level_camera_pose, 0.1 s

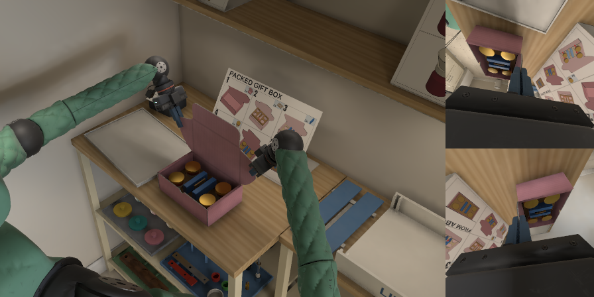R 103 1047 1122, -39 84 39, -71 0 -71, 2. L -144 1049 1369, 39 84 -38, 70 0 71, 2. Base. Camera 1225, 0 65 76, 100 0 0
R526762531461584539429500429002 L464762592539584462570500571002 B500500500

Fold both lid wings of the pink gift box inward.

R524762530464584542424500435000 L463762591542584465564500577000
